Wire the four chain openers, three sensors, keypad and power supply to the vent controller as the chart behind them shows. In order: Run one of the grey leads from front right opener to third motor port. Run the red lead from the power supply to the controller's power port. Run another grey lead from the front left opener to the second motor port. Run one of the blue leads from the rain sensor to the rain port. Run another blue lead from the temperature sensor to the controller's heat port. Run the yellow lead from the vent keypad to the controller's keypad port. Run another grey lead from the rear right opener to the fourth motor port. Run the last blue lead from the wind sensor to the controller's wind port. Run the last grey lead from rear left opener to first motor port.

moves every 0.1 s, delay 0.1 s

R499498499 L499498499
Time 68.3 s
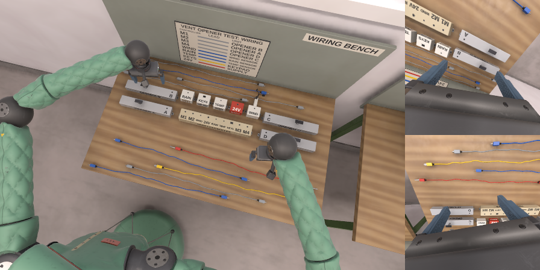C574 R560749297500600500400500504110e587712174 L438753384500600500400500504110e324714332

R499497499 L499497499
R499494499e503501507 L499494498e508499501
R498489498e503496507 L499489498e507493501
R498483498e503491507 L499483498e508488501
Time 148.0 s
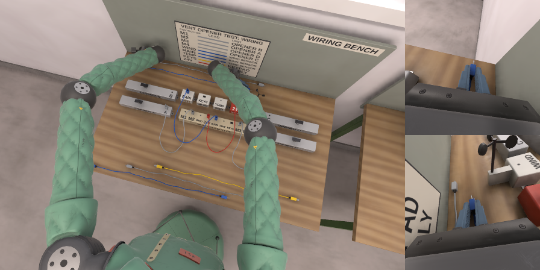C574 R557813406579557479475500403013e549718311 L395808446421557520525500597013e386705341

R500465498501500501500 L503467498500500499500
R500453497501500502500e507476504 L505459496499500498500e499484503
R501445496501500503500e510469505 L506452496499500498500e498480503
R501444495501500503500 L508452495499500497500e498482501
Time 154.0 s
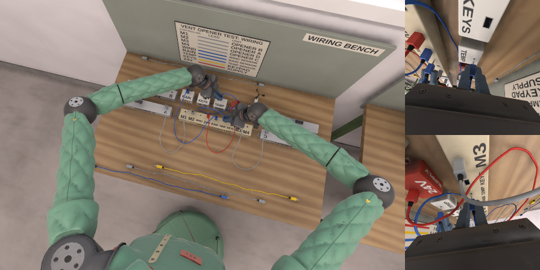C574 R525798357443581515475500403013e638713259 L520799386556581484525501597013e380723335

R500503498 L499502498
L499500499
L499500499500500500500
hold
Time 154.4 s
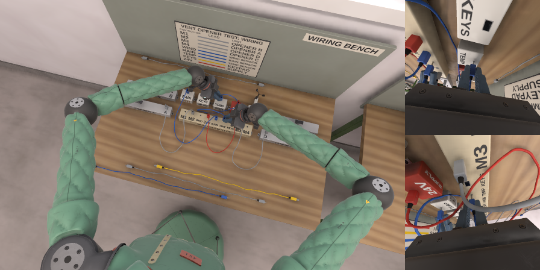C574 R525798357443580516474501403013e638714259 L520800386557581485525500597013e380724335

R499503498
hold
R499504498
R499503498
hold
R500502499
R500502498
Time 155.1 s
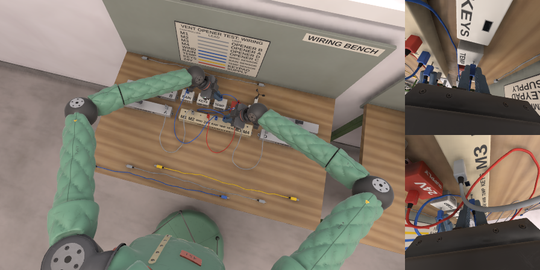C574 R525798357443581516474501403013e637714259 L520800386557581485525500597013e380725335

R499502497
hold
hold
R499501499
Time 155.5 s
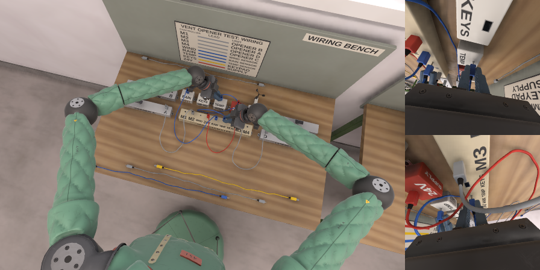C574 R525799356444581516474501403013e638714259 L520800386557581485525500597013e380725335

hold
R498500499
R499501499500501499500
R499502499500501498500
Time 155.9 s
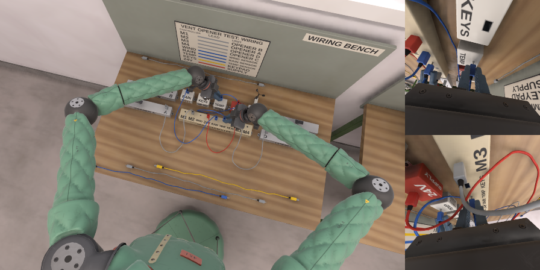C574 R525799356444581515474501403013e637714259 L520800386557581485525500597013e380724335

R499502499
R500502499500500498500
R500501499
R500501499
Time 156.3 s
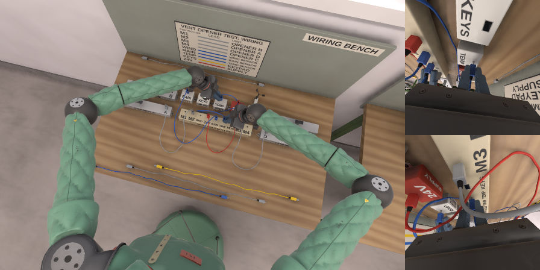C574 R525800356445582516474501403013e637714260 L520800386557581485525500597013e380725335

hold
R500502499499501498500
hold
R500502498500500499500
R500503498
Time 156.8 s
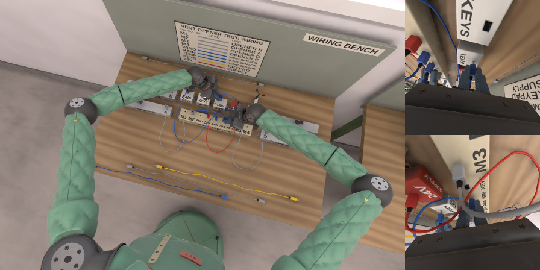C574 R525800356446583516473501404013e637714260 L520800386557581485525500597013e380725335

hold
R500502499
hold
R499498499500500500500 L499498499500500500500
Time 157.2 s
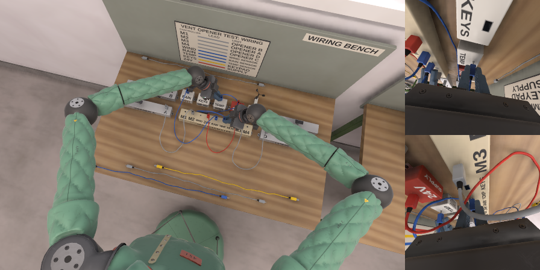C574 R525800356445582516474501404013e637714260 L520800386557581485525500597013e380725335

hold
hold
hold
hold
R499501499 L499502499
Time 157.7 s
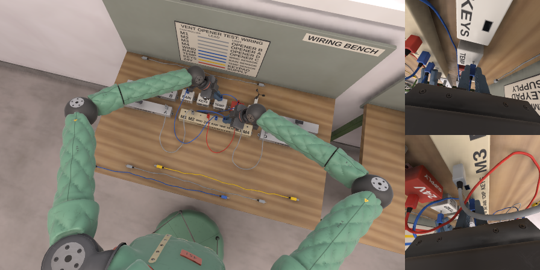C574 R525800356445582516473501404013e637714260 L520800386557581485525500597013e380724335

R499503499 L499505499
R499506499500499500500 L500509499500500501500
R499509499 L500512499
R499510499499499500500 L500509499
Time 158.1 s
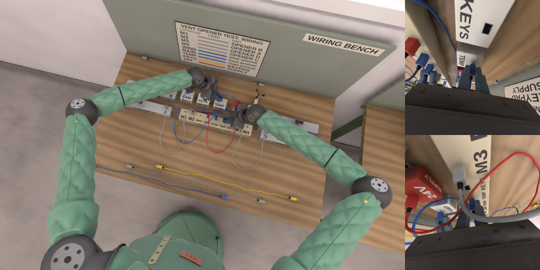C574 R525801356445582516474501403013e637715259 L520802386557581485525500597013e380726335

hold
R499502499499500500500 L499502499
R499499499500500500500 L499497499
R499498499 L499497499500500500500
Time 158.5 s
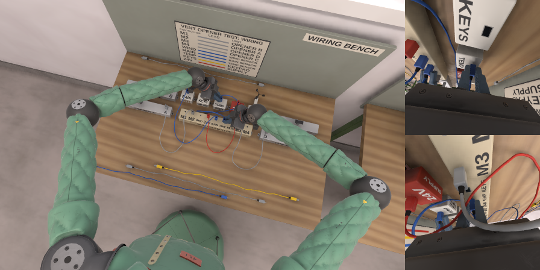C574 R525802356444581515475500403013e637716259 L520803386557581485525500597013e381726334

hold
hold
R499498499501500500512 L499497499501500500512
hold
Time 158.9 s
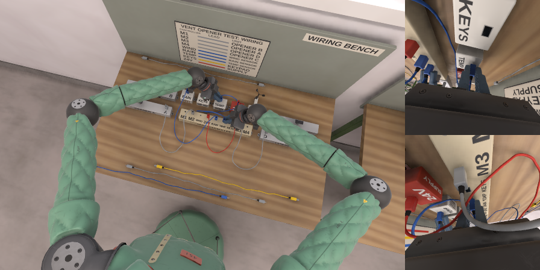C574 R525802356444581515475500403013e637716259 L520803386557581485525500597013e381726334

hold
L499497499
R501496498 L497495499
R505491497 L494491500
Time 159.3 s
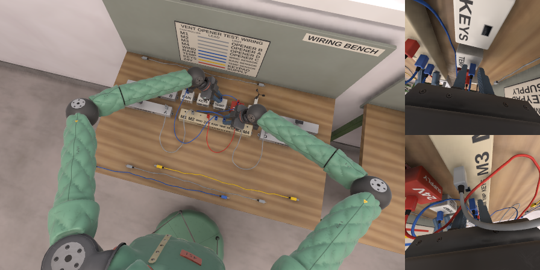C574 R525801356444581515475501403025e637716259 L520802386557581485525500597025e380726334

R510483495 L489483500
R514474492500500499500e508487494 L483474499500500501500e490488501
R517468487499500497500e510480493 L481467493501500503500e488479503
R518467481498500493500e510476494 L481465486502500507500
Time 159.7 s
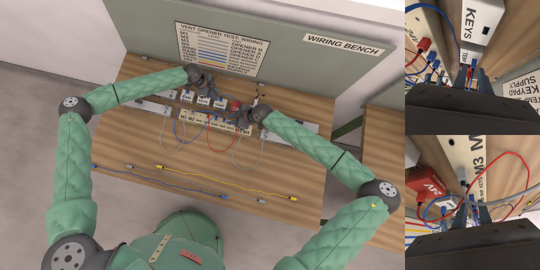C574 R530793354445582516475501403025e641712255 L514794386556582486525500597025e375722334

R518470475496500488500 L481468479503500512500
R519473473495500484500 L480472475504500516500
R521480470495500481500 L480479470504500519500
R523490465495499480500 L477488466504500520500e505471507
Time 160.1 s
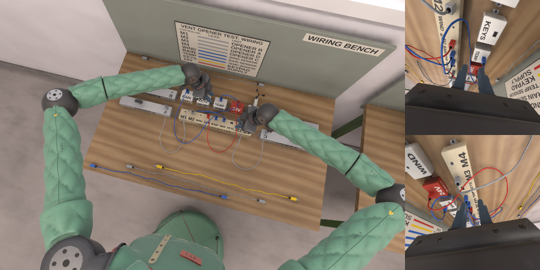C574 R539781344461591511475501403025e646699251 L506781377539591490525500597025e369708336

R524496462494499480500 L475496463504500520500e506475506
R525499461494500481500 L475499462505500519500e510480506
R525501460495500481500 L475501460505500519500
R526502460495500480500 L474501460504500520500
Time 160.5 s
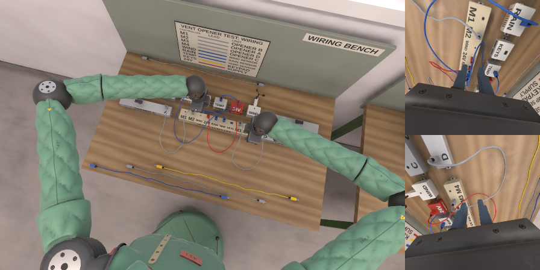C574 R550780328488599504475501403025e649690248 L496780361512599497524499597025e368696338

R526504460494500480500e498490504 L473502460504500520500
R525506462494500480500e498490506 L474504461504500520500
R525510461494500480500 L474508461505500520500e525492508
R524513463495500480500 L475512463505500520500
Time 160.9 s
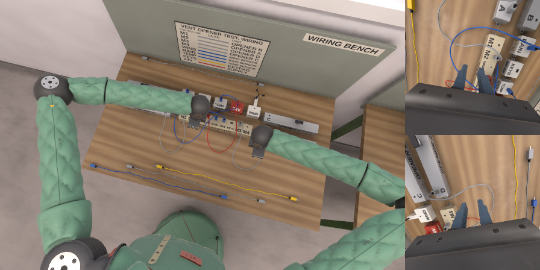C574 R561782311516599497476501403025e650685246 L485781344484599504524500597025e372690340

R524515463495499480500 L476514463504499520500
R524517463494499480500 L476517463504499520500
R524516463494500480500 L476517463505500520500
R522515463494500480500 L476516464505500520500e536511506
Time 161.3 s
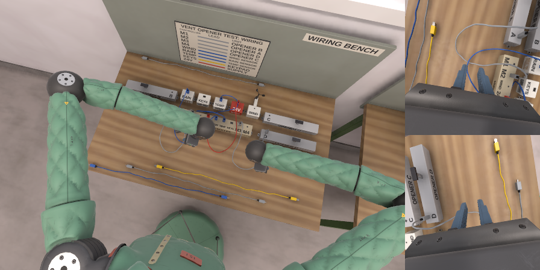C574 R573789296543590490477501403025e650685247 L475788329457589511523500597025e383690343

R522515463495500480500 L477516464504500520500e537514505
R523515463495500480500 L477516463504500520500e546508505
R522514464495500481500 L477516463504500519500e549502505
R522514464495500482500 L478516463504500518500e547506503
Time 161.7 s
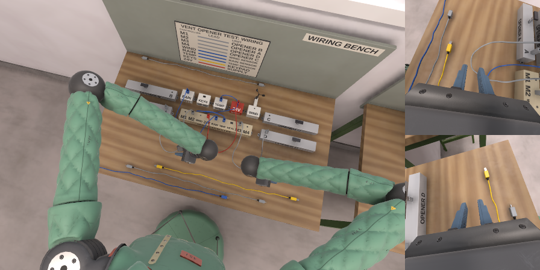C574 R583796280567573485477501403025e647690251 L465795314433573516523500597025e398694345

R520514465496500485500 L480516464504499514500e545505501
R518514467497500489500 L481515466503499510500e537508499
R513511474498500494500 L485512473501500506500e519511499
R508507483 L490509482
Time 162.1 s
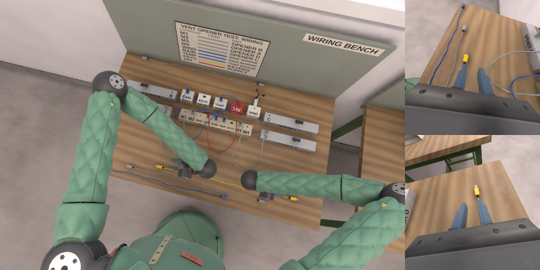C574 R592802266579558481477500403025e646696252 L457802299421558519523499597025e416695346

R503502491 L494504491
hold
hold
hold
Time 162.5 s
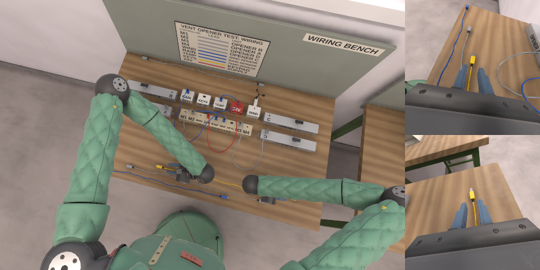C574 R594804263580557481477500403025e647697250 L456804296420557519523500597025e417699345

hold
R506504497500498500500 L492504500500501500500
R513509495500497499500 L484510501500503500500
R519514494500497499500 L478515503500503500500
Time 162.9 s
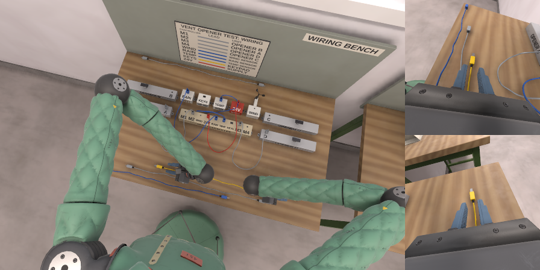C574 R596805263580557482479500402025e648697249 L454805296420557520524500597025e417699345

R522516494501497500500e504500491 L476516505500503500500
R520514495 L478515505
R514509497 L484510504
R507504498 L491505502
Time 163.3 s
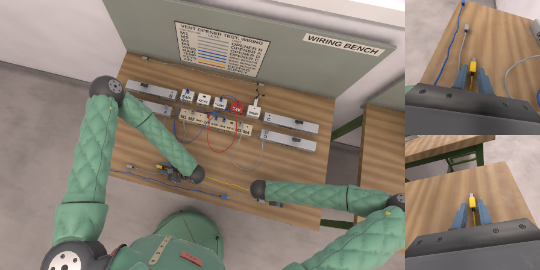C574 R605812261581557485481501402025e650697244 L445812298421557523528500596025e411701345

R502501498 L496501500
hold
R499499499 L499499500
R499498500500500500475 L499499500500500499475
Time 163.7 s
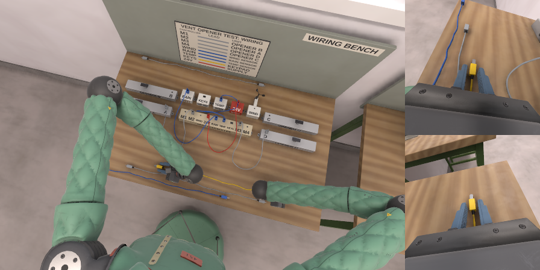C574 R606813260581557485482501402025e651697243 L443813299421557523528500596025e410702345

hold
L499499499
R499499499
hold
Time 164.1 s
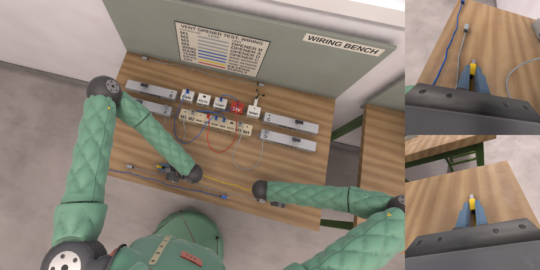C574 R606813261581557485482501402013e651697243 L443813299421558523528500596013e409701345

hold
R499499499
L499500499
R499500499
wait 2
R498493500 L500493500
R497484502500500502500 L501485502500500498500
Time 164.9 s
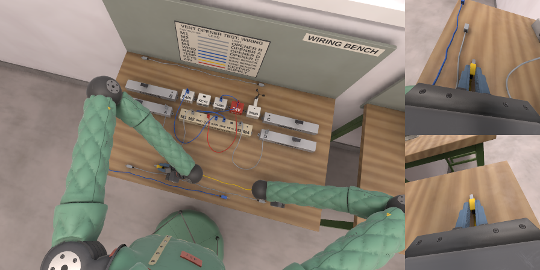C574 R606813261581557485482501402013e651697243 L443813299421557523528500596013e409702345

R492472507501500506500 L504474508499500494500e486473503
R486464512502500509500 L507466513497499491500e477462503
R480461519503501513500 L510462519496499487500
R475463524504501517500e511482477 L514464523495500483500
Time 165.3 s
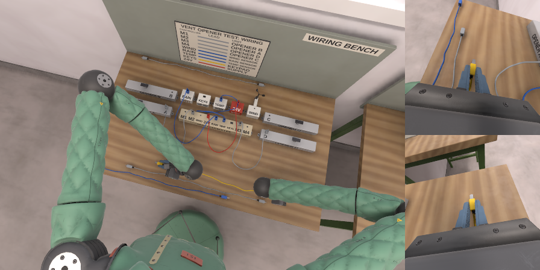C574 R603803264576564486482500402013e654690238 L446804302426564521527500596013e404691346

R472469527505500519500e509493476 L517470527495500481500
R470474531505500519500 L521474532495499481500
R466480535505501519500 L524478536495499481500
R463485538505501519500 L525484538495500481500
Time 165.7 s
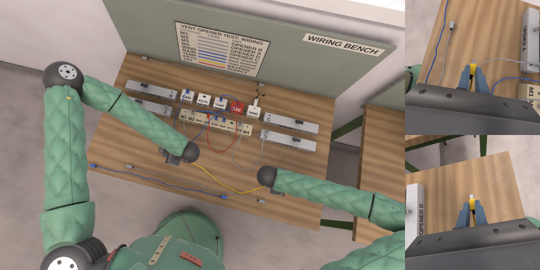C574 R591790275556582490481501402013e658684229 L453790314445582515526500596013e384676343

R462487539505500519500 L525485540495500481500
R461486539505500519500e495495512 L526484539495500480500e471497490
R461486538505500520500e496497515 L526484538495500480500e476498492
R461485537505501520500e495499513 L526484538495499481500
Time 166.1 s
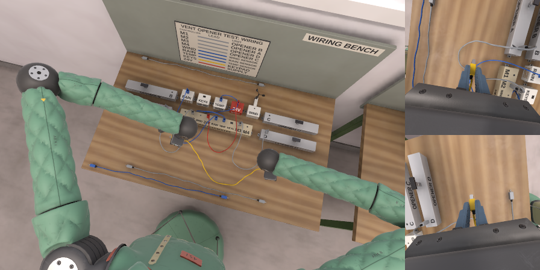C574 R576784292531595496479502402013e657682233 L465783331471595508526500597013e369672339

R461484538505501520500 L527484539495499481500
R462487537505500519500 L525488538495500481500
R464487540505500519500 L524490541495500480500e488515496
R466490542505501520500 L523496542494499480500e494521498
